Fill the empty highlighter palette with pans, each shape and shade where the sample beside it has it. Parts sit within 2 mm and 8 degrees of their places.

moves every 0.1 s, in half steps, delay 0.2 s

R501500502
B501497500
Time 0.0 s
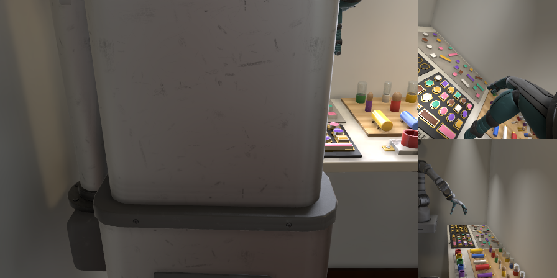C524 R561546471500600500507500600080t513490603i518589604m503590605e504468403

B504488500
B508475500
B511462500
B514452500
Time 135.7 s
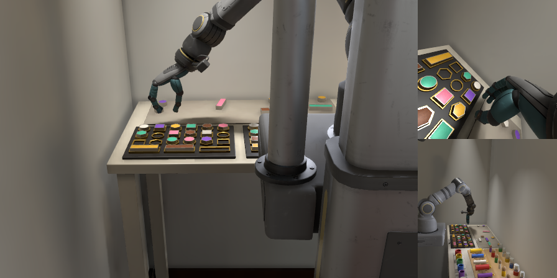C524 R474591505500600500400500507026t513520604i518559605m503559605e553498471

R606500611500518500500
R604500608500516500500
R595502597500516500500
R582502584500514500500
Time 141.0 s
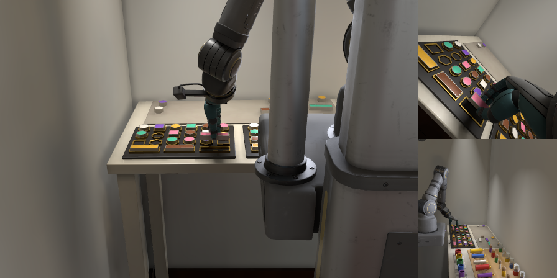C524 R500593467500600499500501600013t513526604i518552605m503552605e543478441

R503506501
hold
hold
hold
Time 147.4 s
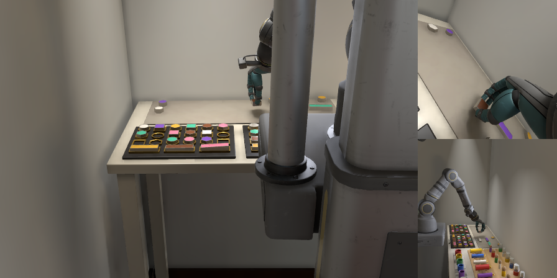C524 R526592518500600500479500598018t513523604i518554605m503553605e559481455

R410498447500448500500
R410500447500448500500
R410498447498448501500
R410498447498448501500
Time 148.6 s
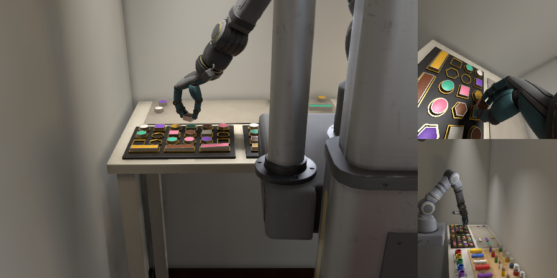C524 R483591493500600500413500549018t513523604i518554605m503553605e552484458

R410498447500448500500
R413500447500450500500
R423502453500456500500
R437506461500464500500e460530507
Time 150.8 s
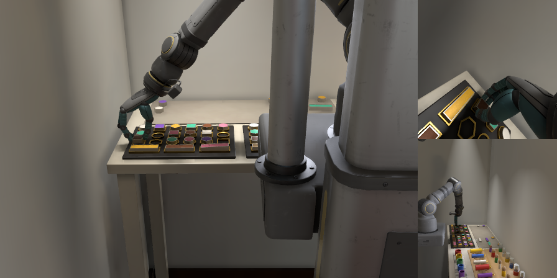C524 R456598477500600500400500497019t513522605i518554605m503554606e538498464

Rt500498500i500503500m500503500
Rt500497500
Rt500498500i500503500m500504500
Rt500500499
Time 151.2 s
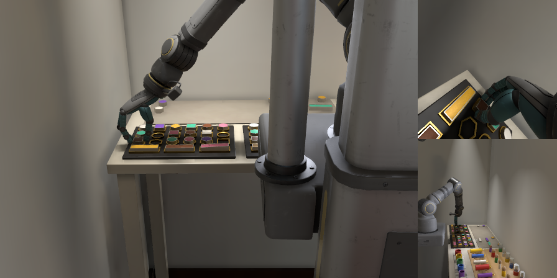C524 R456599477500600500400500497023t513520605i518556606m503556606e537498464

R503496501t500501500
R503488501
R502476503500502500500
R504464514500506500500
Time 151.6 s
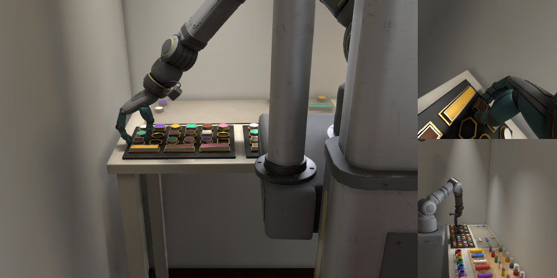C524 R456599477500600500400500497027t513519604i518559606m503559606e537498464

R507456531500510500500t500498500i500502500m500502500
R509462562500520500500t500497500i500503500
R513472592500530500500
R515484615500538500500
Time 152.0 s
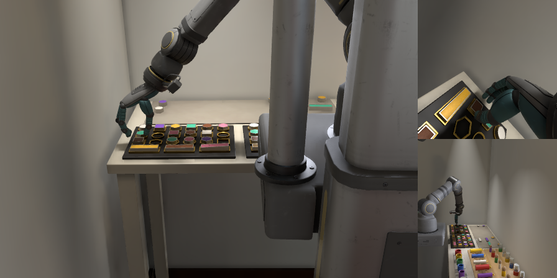C524 R456594478500600500400500499028t513519605i518560606m503560606e538495463

R518492627501544502500
R518496631501546502500
R519498633503546501500
R519500633502546499500
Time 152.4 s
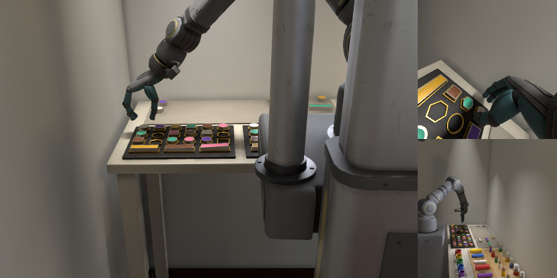C524 R458591494500600499402500517032t513517605i518562606m503562606e538495463

R519498633502544499500
R518500620500540500500
R515502603501534502500
R511506573503526501500
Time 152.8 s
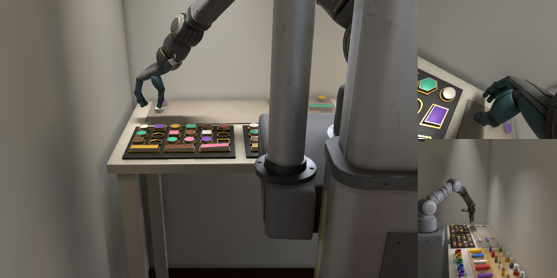C524 R461591515500600500409501541032t513517605i518562606m503562606e534500464

R506506545503516501500
R504506523
hold
R502502503
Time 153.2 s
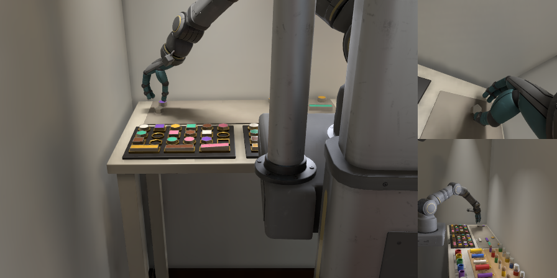C524 R462592529500600500417500555032t513517605i518562606m503562606e531506465

hold
hold
R502500499
hold
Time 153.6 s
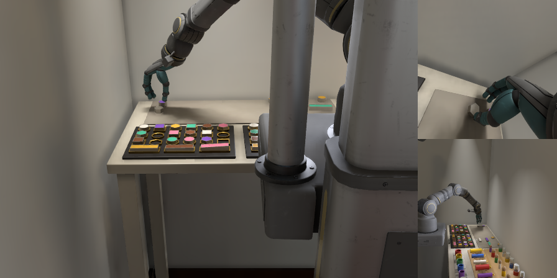C524 R462593530500600501417500556032t513517605i518562606m503562606e531507466

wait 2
R502510499
R502524499
R502534499
R502536499t500504500i500496500m500496500
R503530501t500506500i500494500m500494500
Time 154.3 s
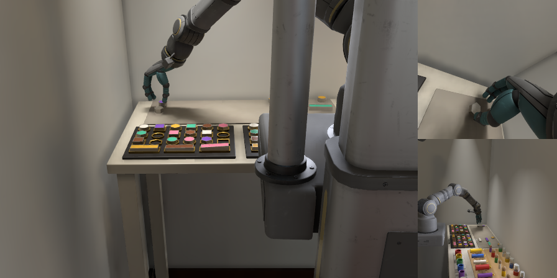C524 R462594530500600501417500556032t513517605i518562606m503562606e531508466

R501522502t500506500
R501512502t500505500i500494500m500494500
Rt500505500i500494500m500494500
Rt500499500i500494500m500496500
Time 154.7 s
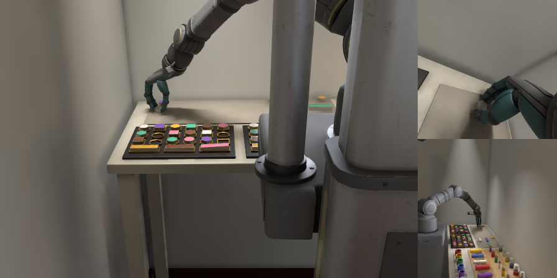C524 R462599530500600500417500556023t513521605i518557606m503557606e530511467

Rt500504499i499497499m501498499
Rt501508497i499496498m501498498
Rt501514496i499495497m501497498
Ri500494498
Rt501512497i500493498
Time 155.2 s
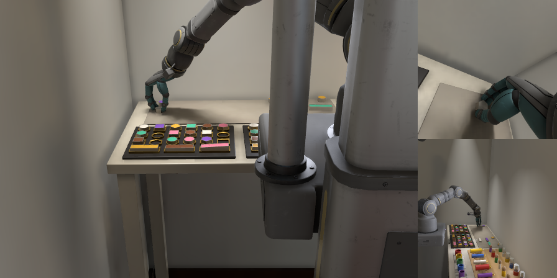C524 R462600530500600501417500556019t513522604i518554605m504554605e530512468

Re509502507
hold
R502496499e516500511
R502484499e516492507
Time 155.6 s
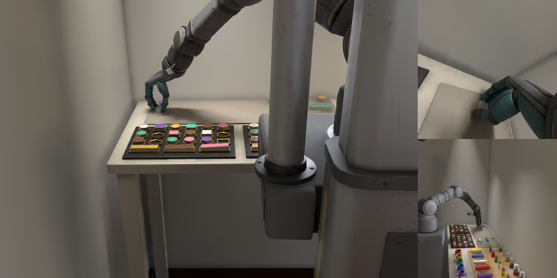C524 R462600530500600500417500556018t513523604i518554605m504554605e531512468

R502472496500502500500e514482501
R502456485500504500500e508462486
R504452463498510501500
R505458430498516501500
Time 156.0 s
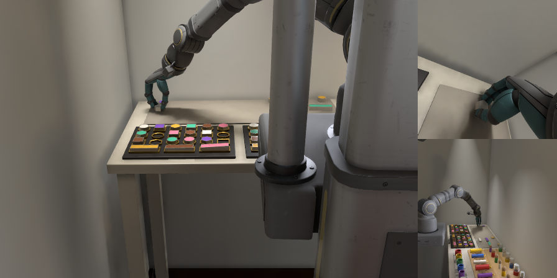C524 R462598530500600501418500557018t513523604i518554605m504554605e533511469

R506472401498524501500
R507484379500528500500
R510492368500532500500
R511496366500534500500
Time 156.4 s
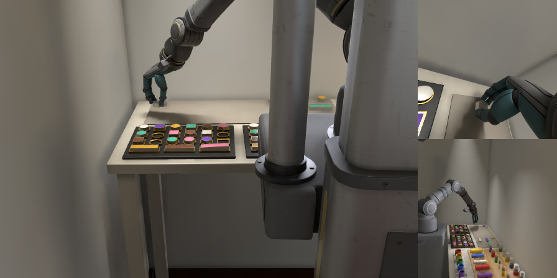C524 R463592518500600500423500564018t513523604i518554605m504554605e532501462

R512496365500534500500
R511496366499534498500
R511498370500532500500
R510500387500528500500
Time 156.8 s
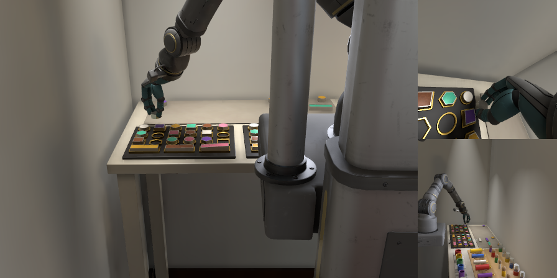C524 R464592497500600500435500576018t513523604i518554605m504554605e524491442

R507504410500522500500
R505508441500516500500
R501512467
R501516486
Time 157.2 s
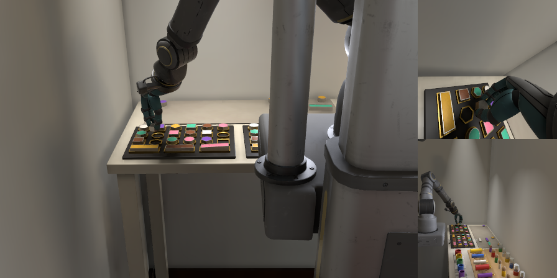C524 R466592480499600500447500585018t513523604i518554605m504554605e519490419

R501514495
R502510499
hold
hold
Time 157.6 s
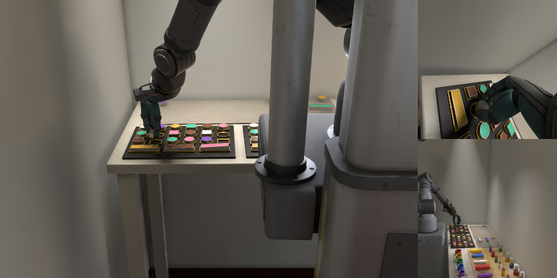C524 R466594477500600500450500586018t513523604i518554605m504554605e517492413

R501500502
R501500502
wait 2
R503504501
R503510501500498500500
R504516502
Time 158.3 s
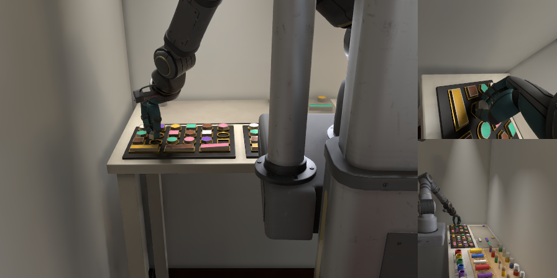C524 R466595477500600500450500586018t513523604i518554605m504554605e517492413

R504518502t501508498i500495499
R504514502t500503500i500498500m500499500
R503510501t500499500i500501500m500501500
Rt500499500i500501500m500502500
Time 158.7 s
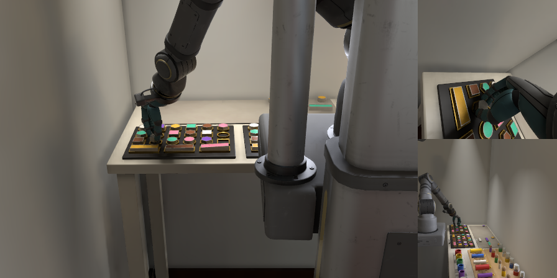C524 R466597477500600500449500586018t513523604i518554605m504554605e516493414

Rt500498500i500502500m500502500
Rt500498500i500502500m500503500
Rt500497500i500503500
Rt500499500m500502500
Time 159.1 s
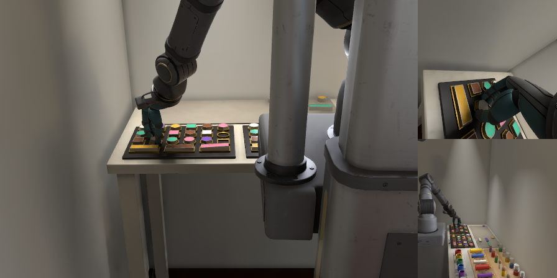C524 R466599477500600500449500586022t513521604i518556606m504556606e516494415

Rm500502500
hold
R501488502
R502478503i499500500
R502464515
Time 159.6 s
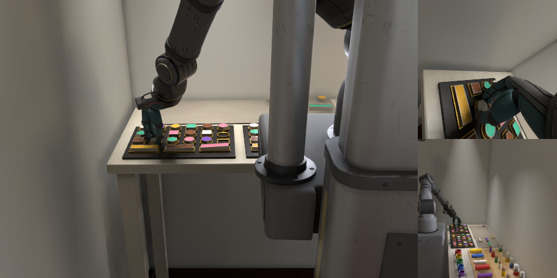C524 R466599477500600500449500586027t513520604i518559606m504559606e516494415

R501456532500498500500t500498500i500502500m500502500
R498462564500494500500t500497500i500503500
R498472594500490500500
R499486619500488500500
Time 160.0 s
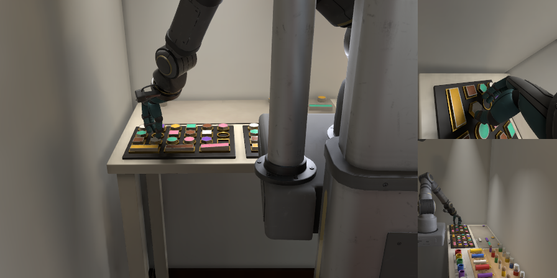C524 R466594479500600500449500586027t513519604i518559606m504560606e517492415

R498492634500486500500
R499494638501486502500
R498496641499486503500
R499496643499488503500
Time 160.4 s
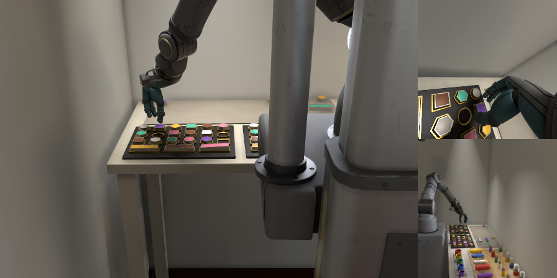C524 R465591495501600500444501583032t513517604i518562606m504562606e519491431

R499496643501488502500
R501498642501488502500
R500498637501486502500
R501500627501488502500
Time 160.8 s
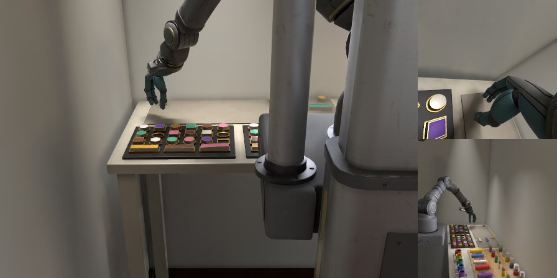C524 R464591516500600499438501578032t513517604i518562606m504562606e524497450

R502502608501490502500
R502506578501492502500
R501506548
R501506525
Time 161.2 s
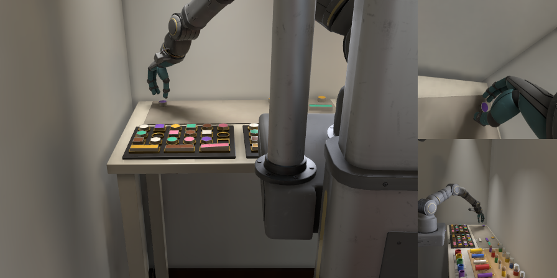C524 R464591537500600500433501574032t513517604i518562606m504562606e527510464

R501504509
hold
hold
hold
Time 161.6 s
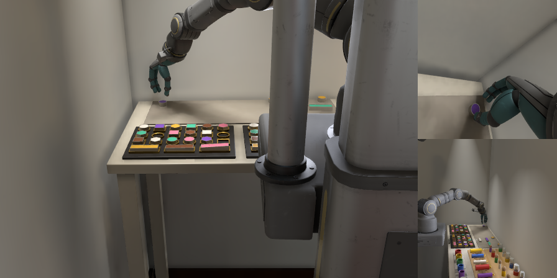C524 R464593543500600500431500572032t513517604i518562606m504562606e528517468

hold
R502510499
R503522501
R503534501
R503538501t500504500i500496500m500496500
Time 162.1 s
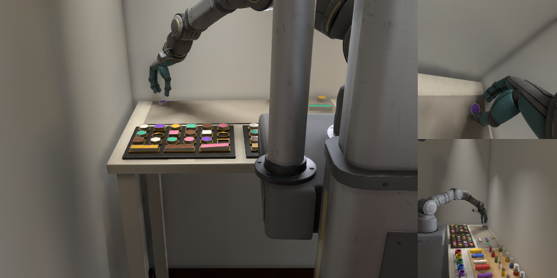C524 R464593543500600500431500572032t513517604i518562606m504562606e528517468

R500530500t500506500i500494500m500494500
R500522500i500494500
Rt500505500i500494500m500494500
R502506499t500504500i500494500m500494500
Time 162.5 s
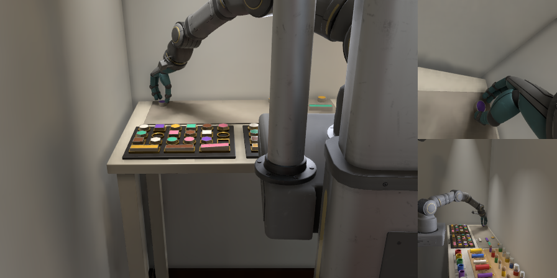C524 R464599543500600500431500572027t513519605i518559606m504559606e528520469

Rt500501500i500494500m500494500
Rt500502499i500497499m500498499
Rt500507498i500496498m500498498
Rt501512497i500495498m500498498
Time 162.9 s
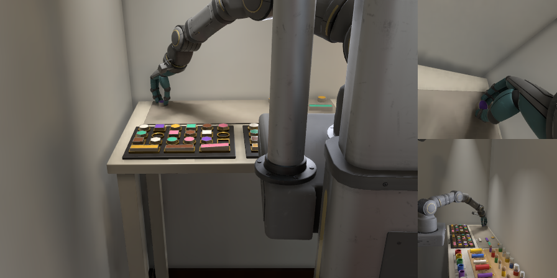C524 R464600543500600500431500572019t513522605i518554606m504554606e528521469

R503498501t501512497m500497498
R503486501t501510498
R503474498t500507498m500497499
R512458488500494500500
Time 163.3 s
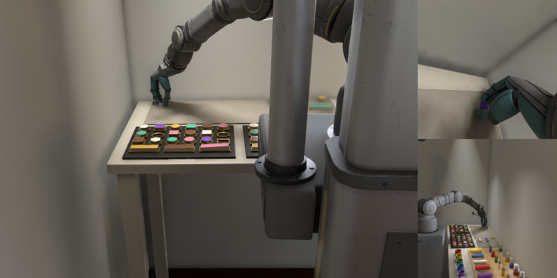C524 R464600543500600500431500572017t513523604i518553605m504554605e528521469

R521450473500488500500
R543456444500478500500
R562468416498468501500
R578482393497458499500
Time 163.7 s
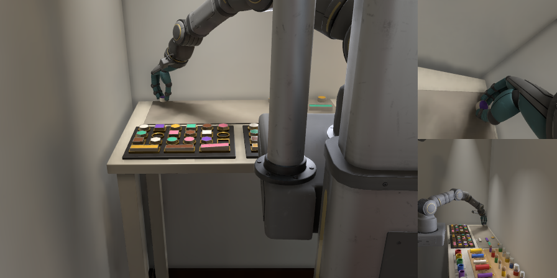C524 R465595542500600500429500571017t513523604i518553605m504554605e530516469

R584490380499452498500t501509498i499495498m500496499
R587494373500450500500t501510498i499494498
R588496371500450500500t501511497
R588496371500450500500
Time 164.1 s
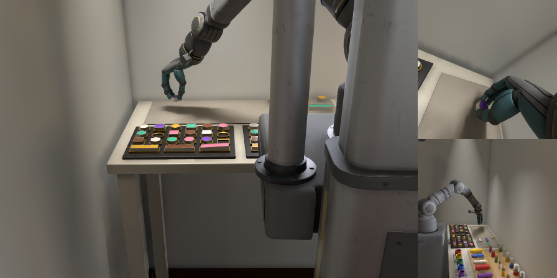C524 R476592527500600500417500556017t513523604i518553605m504554605e543500469

R589496372500448500500
R590496374498450501500
R588498378498450501500
R578500393497456499500e589488477
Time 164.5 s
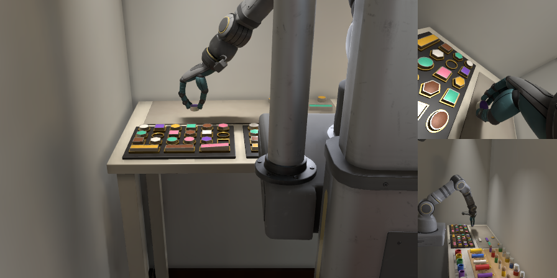C524 R490592507500600500405500532017t513524604i518553605m503554606e563492468

R565506410497464499500e568492481
R545510438497476499500
R527514463498486501500
R514516485t501509498
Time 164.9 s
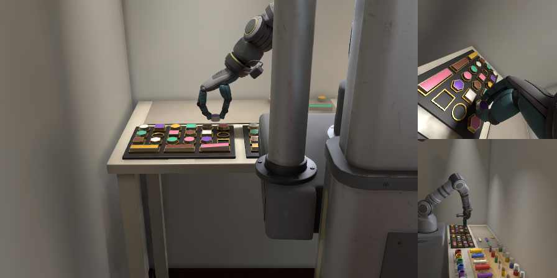C524 R502592490500600500400500508017t513524604i518553605m503554606e578490465

R506516494t501507499i499496499
hold
R500506500
R501502502m500497499
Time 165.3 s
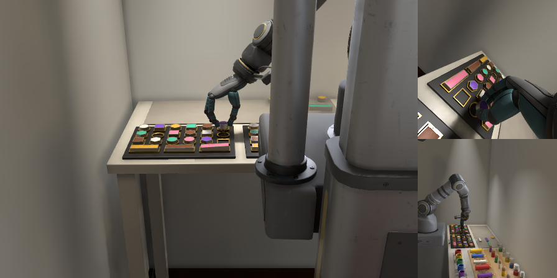C524 R506594485500600500400500502017t513523604i518553605m503554606e582491465

hold
hold
R500506500
R500512500
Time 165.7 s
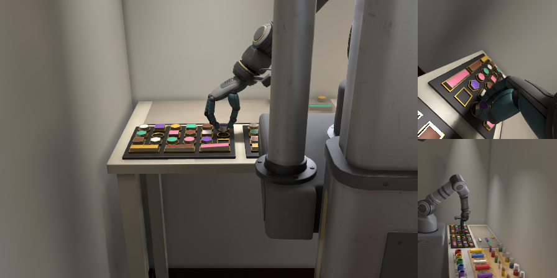C524 R506595485500600500400500502017t513523605i517553605m503554606e581492466

R500516500
R502518499t500506498i500496499m501498499
R502514499t500502500i500499500m500499500
R502510499t500499500i500501500m500501500
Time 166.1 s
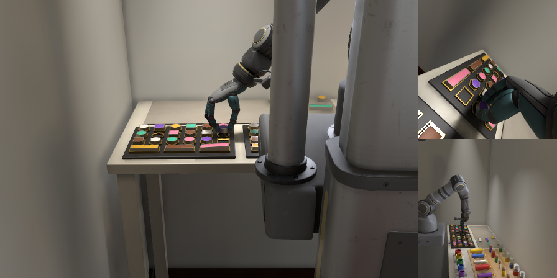C524 R506597485500600500400500502017t513523605i517553605m503554606e581493467

Rt500499500i500501500m500501500
Rt500498500i500502500m500502500
Rt500498500i500503500m500503500
Rt500496500i500504500m500504500
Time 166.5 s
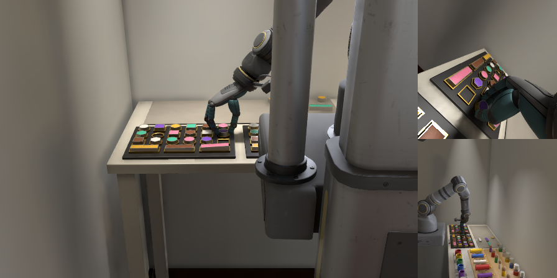C524 R506599485500600500400500502020t513522605i517554606m503555606e581494468

Rt500498500i500504500m500504500
hold
hold
R500490500
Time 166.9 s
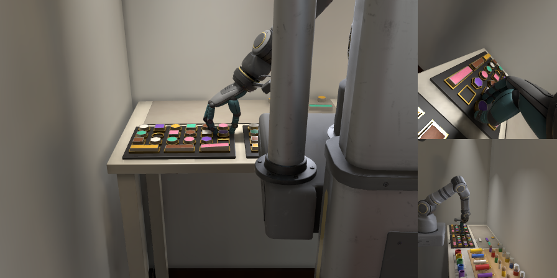C524 R506599485500600500400500502027t513519605i517558606m503558606e581494468

R504478502m500501500
R512464509
R527456521500502500500t500499500i500502500m500502500
R553462543500504500500t500498500
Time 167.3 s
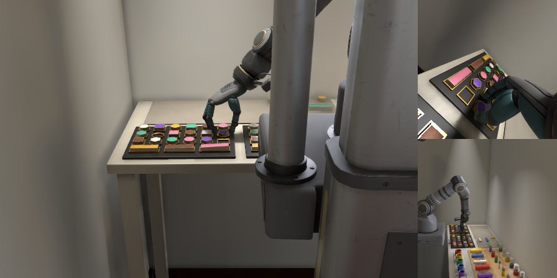C524 R506597485500600500400500502028t513519605i517559606m503560606e581493468

R578474565500508500500
R599486580500510500500
R611494588500512500500
R615496592500512500500
